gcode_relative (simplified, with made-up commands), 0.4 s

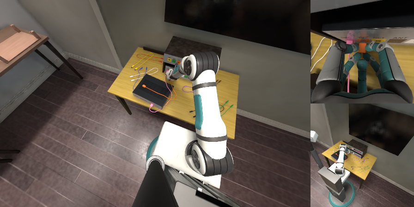R 704 333 811, 60 24 -77, -61 -49 -62, 21, tips 0 -27 147, 25 -9 147, 6 6 146, 12 -17 93, -8 -5 146. Base. Camera -1 212 1637, 39 16 -91, 37 -93 0

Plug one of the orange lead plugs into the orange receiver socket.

G91 G1 X3.3 Y0.2 Z0.6 A0.0 B0.0 C0.0 S19.2
